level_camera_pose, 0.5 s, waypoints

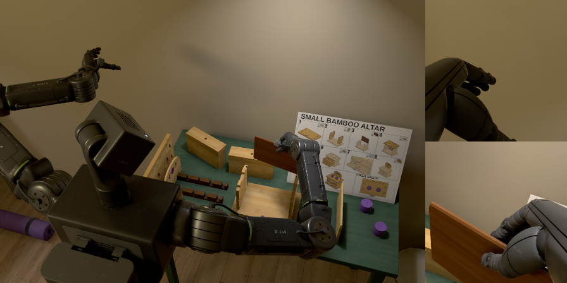R 175 1058 1016, -44 86 26, 31 -13 94, 1, tips 13 32 104, 18 47 105, 3 45 105, -10 41 103, -23 42 91. L -380 722 1121, 51 43 74, 71 28 -65, 81, tips 13 10 103, 18 -89 104, 3 -89 105, -11 -90 102, -24 -88 86. Base. Camera 1342, -4 70 71, 100 6 0
R544765504456586526531487594001t500500500i500500500m500500500r500500500l500500500 L405681530551543574571528435081t500500500i500500500m500500500r500500500l500500500 B500500500

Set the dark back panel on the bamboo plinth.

R538773508454587516513489599000t499511496i499493497m500498499r500497498l500501500
